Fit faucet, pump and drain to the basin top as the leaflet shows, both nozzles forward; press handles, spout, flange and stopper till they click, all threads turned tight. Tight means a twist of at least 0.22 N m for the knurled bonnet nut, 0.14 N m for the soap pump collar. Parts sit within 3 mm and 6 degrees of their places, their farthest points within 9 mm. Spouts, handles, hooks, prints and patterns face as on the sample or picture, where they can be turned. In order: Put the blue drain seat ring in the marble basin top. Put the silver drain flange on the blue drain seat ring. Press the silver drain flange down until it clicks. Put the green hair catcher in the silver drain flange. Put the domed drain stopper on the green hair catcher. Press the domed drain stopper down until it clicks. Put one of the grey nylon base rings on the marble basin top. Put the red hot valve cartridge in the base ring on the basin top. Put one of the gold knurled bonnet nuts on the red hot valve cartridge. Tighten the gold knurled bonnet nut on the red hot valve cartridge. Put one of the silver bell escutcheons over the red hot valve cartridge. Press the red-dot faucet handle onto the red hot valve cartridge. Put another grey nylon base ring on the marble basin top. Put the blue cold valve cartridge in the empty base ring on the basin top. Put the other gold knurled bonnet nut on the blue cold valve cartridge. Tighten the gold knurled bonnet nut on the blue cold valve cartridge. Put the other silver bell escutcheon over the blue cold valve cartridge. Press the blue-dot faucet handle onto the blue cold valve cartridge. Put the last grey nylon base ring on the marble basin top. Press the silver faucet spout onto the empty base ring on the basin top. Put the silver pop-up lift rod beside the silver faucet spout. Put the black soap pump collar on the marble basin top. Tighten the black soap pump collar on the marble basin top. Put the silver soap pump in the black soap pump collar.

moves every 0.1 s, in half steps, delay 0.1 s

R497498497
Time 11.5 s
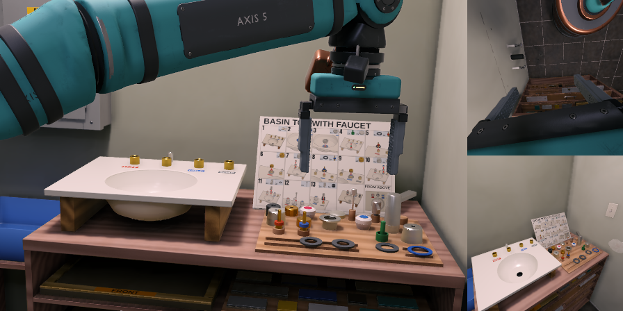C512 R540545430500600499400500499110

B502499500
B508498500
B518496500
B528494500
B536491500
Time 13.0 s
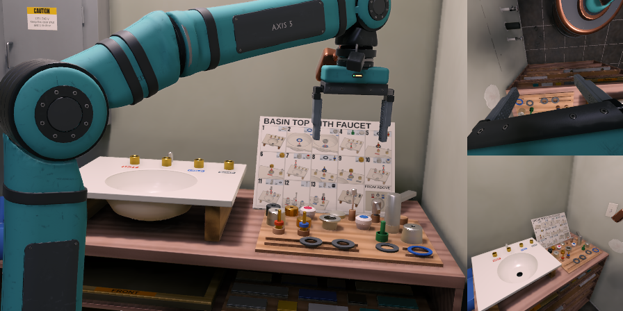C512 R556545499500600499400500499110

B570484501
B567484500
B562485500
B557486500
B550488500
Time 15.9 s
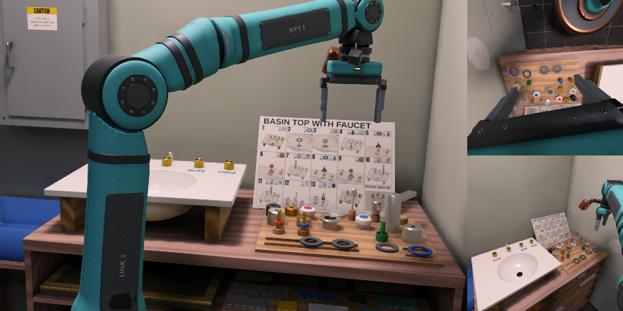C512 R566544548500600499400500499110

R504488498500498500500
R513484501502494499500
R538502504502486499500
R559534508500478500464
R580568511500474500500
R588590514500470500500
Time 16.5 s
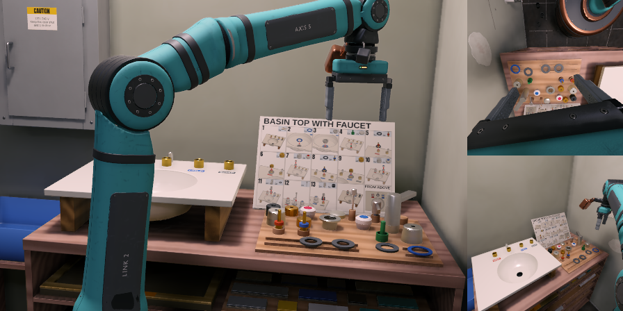C512 R571545548500600500400500493102

R590600513500470500500
R590604513500468500500
R590606513500470500500
R590606513502468499500
R587608512502470499500
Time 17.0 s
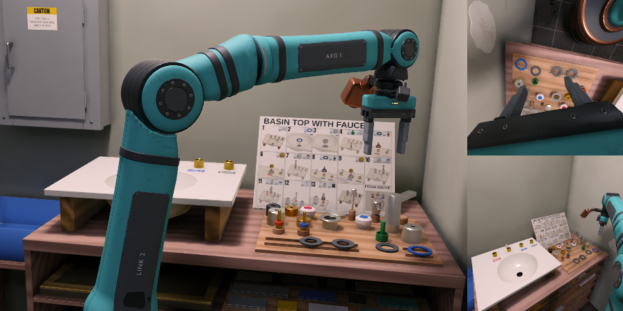C512 R589565552500600500404499472074

R584610511502470499500
R580612511499472498500
R575614510499474498500
R568618509499476498500
R559620508500480500500
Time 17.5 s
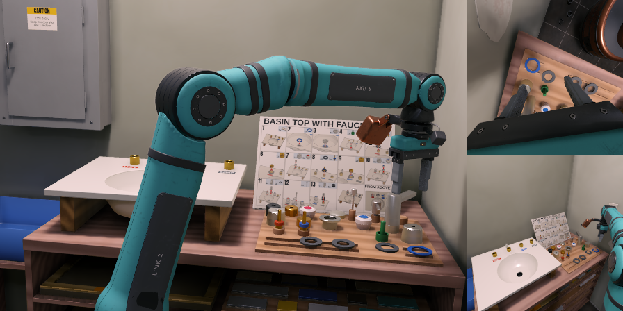C512 R607588555500600500412500452074

R545612505502484499500
R532598504502488499500
R517572499
R508548499
R502526499
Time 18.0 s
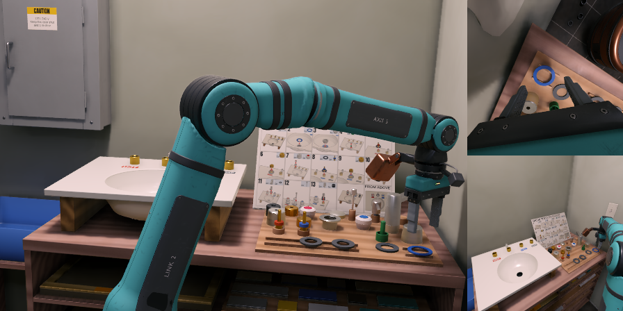C512 R617611556500600500418500442074

hold
hold
hold
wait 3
R498508501
R494522502
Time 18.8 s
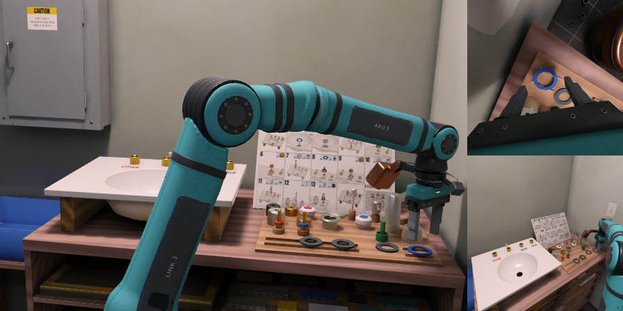C512 R617614556500600500418500442074

R495538504
R494548502
R496542502
R497530499
R497516499
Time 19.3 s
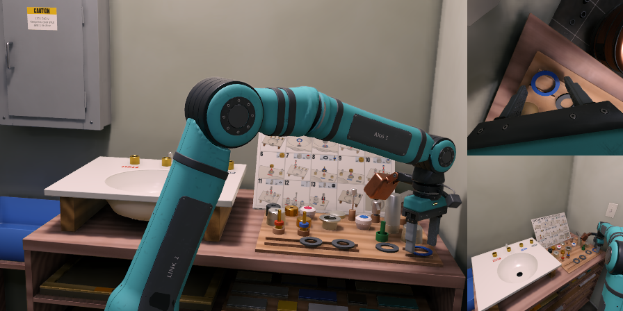C512 R616622557500600500418500442074

hold
R499500498
R499498498500500500481
hold
hold
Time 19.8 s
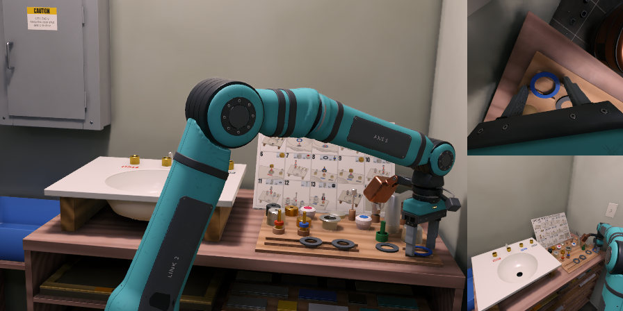C512 R616623557500600500418500442060

R499498498500500500496
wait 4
R497486499
R494470500497500499500
R474444506
R447424513
R411422526
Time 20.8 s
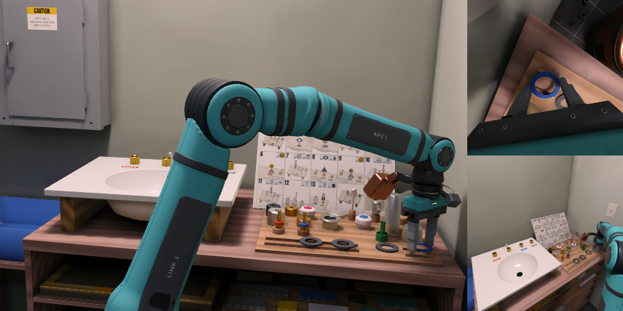C512 R616620557500600499418500442057

R381430536
R358448543
R348458547
R346466546501502502500
R344470547
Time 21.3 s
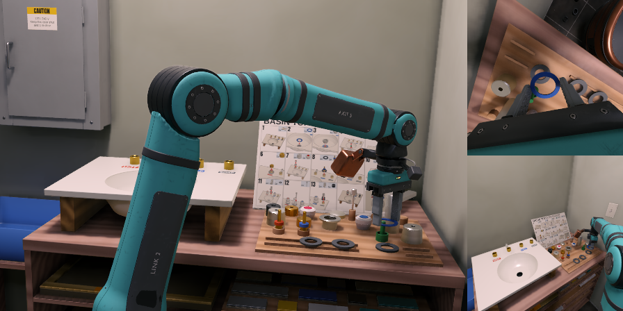C512 R593607565501600499418500442057

R344470547
R344470547
R345470548
R345470548
R345470548
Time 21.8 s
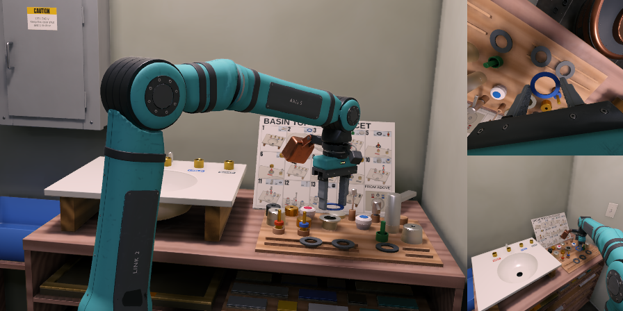C512 R559601575501600499418500443057

R344472547503502501500
R344470547
R344472547
R345470548
R343470549
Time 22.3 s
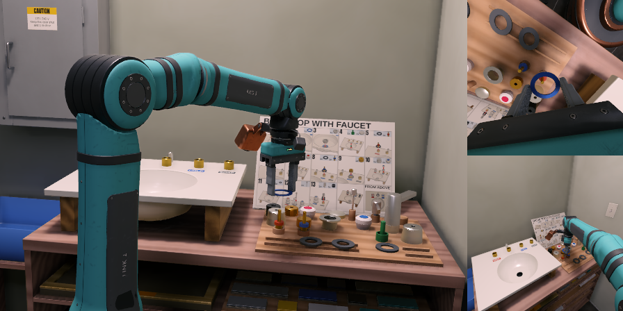C512 R531596584501600499417501444057

R343472549
R343472549
R343476549499502503500
R343480549
R343488549
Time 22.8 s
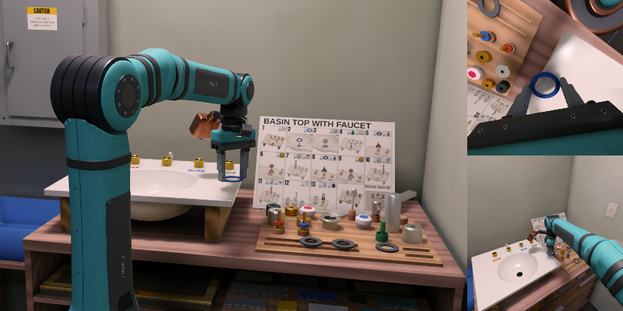C512 R499591594501600500417501444057

R343494549
R343504549
R345518548
R354540545
R371560540501502502500
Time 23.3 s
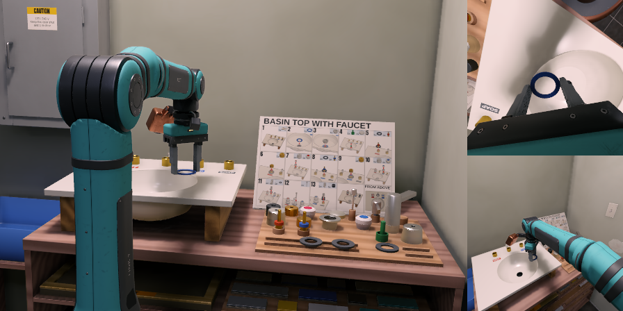C512 R465591605501600499417500445057

R403574531
R435576520
R466566512
R484548504
R496526500
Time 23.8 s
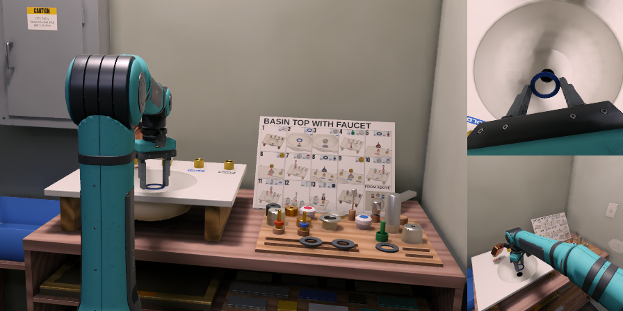C512 R449604610501600499416500445057

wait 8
R502498499
hold
hold
hold
hold
hold
R497506499
R498516501502500499500
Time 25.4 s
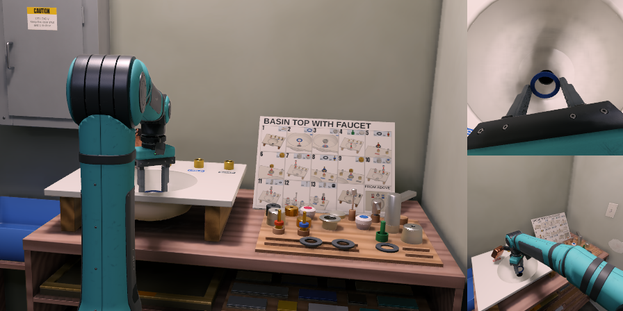C512 R448608611500600499416500445057

R496532502
R498542501
R497544499
R499540498
R499530498
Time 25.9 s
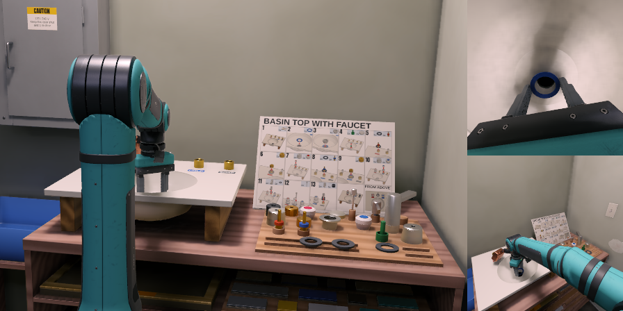C512 R448614611501600500416500445057

R499520498
R499512498
R499506498500500500514
hold
hold
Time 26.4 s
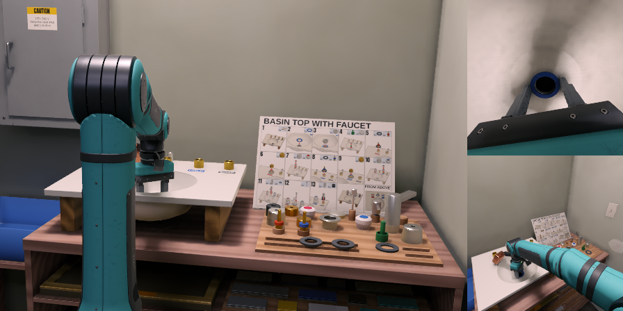C512 R448619611500600500416500445071

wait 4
R501484497
R502464499
R510430498
R523402497
R553384493500502500500
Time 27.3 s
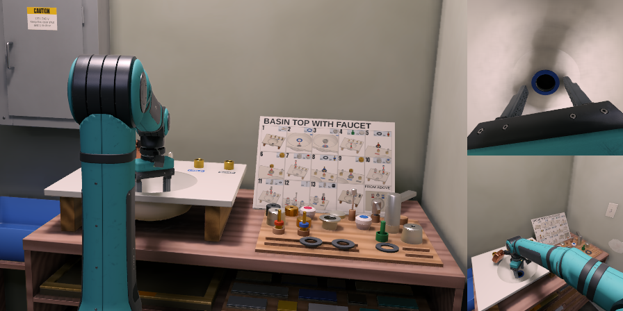C512 R448615611500600500416500445071

R585382491
R620400488500504500500
R641422486500506500503
R655448484500508500500
R664468483
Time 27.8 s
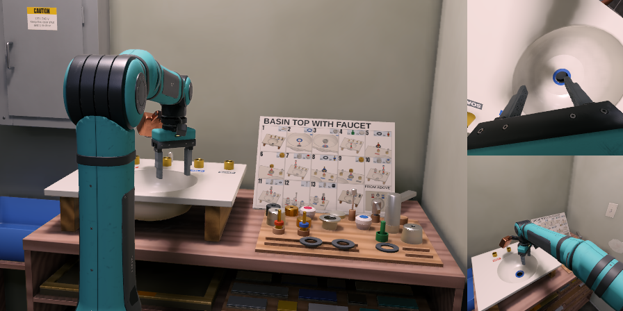C512 R468592610500600500415500448074

R668486483499506498500
R669498485499506498500
R668506483499508498500
R668514483499508498500
R668518483499508498500
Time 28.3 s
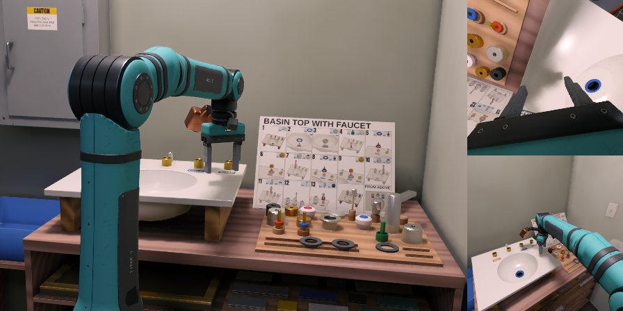C512 R502590607499600500412499452074

R668520483499506498500
R668522483499506498500
R668522483501506497500
R666528484501506497500
R664532485501506497500
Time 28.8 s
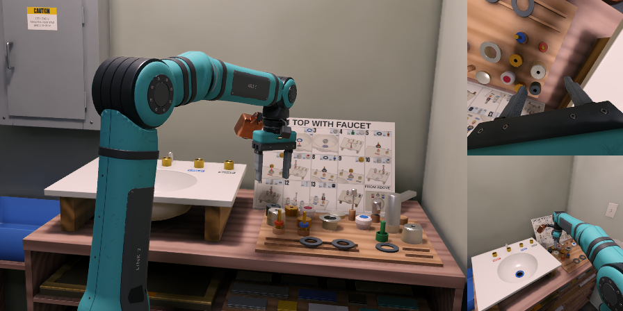C512 R532594604499600500410499456074

R658546485499506498500
R645558486499506498500
R616568487499506498500
R582572490
R547562494
